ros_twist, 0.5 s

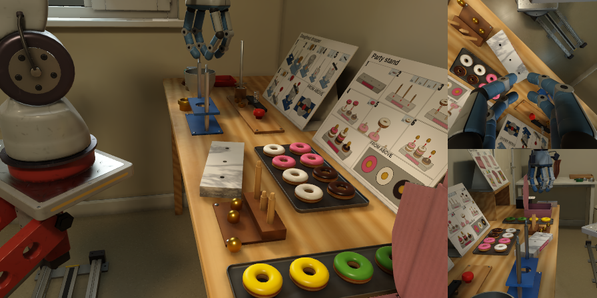R 597 -159 282, 0 0 -100, 0 100 0, 16, tips 18 -16 146, 18 16 147, -18 16 147, -18 -15 147. Base. Camera -43 -642 402, 76 51 -41, 57 -82 2

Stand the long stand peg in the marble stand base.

twist: {linear: {x: 0.000, y: 0.000, z: 0.000}, angular: {x: 0.00, y: 0.00, z: 0.00}}
gripper: {position: 0.016}
thumb: {thumb_x: 0.000, thumb_y: 0.000, thumb_z: 0.000}
index: {index_x: 0.000, index_y: 0.000, index_z: 0.000}
middle: {middle_x: 0.000, middle_y: 0.000, middle_z: 0.000}
ring: {ring_x: 0.000, ring_y: 0.000, ring_z: 0.000}
cmd_vel: {linear: {x: 0.036, y: 0.036}, angular: {z: -0.126}}
